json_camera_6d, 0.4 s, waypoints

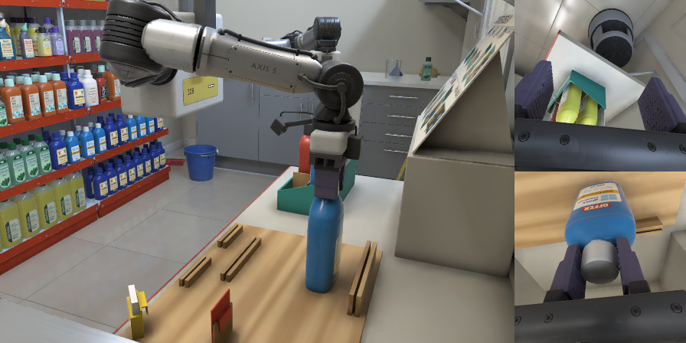R 123 26 751, -2 95 32, 37 -29 88, 35. L 218 -294 1462, -2 95 32, 100 0 6, 94. Camera 461, 2 -95 -32
{"right": {"position": [0.123, 0.026, 0.751], "rotation": [-0.930, -0.131, 0.343, 0.367, -0.294, 0.883], "gripper": 0.035}, "left": {"position": [0.218, -0.294, 1.462], "rotation": [-0.055, -0.325, 0.944, 0.998, -0.002, 0.058], "gripper": 0.094}}

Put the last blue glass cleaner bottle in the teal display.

{"right": {"position": [0.119, 0.001, 0.769], "rotation": [-0.932, -0.135, 0.335, 0.361, -0.299, 0.883], "gripper": 0.000}, "left": {"position": [0.218, -0.294, 1.462], "rotation": [-0.055, -0.325, 0.944, 0.998, -0.002, 0.058], "gripper": 0.094}}
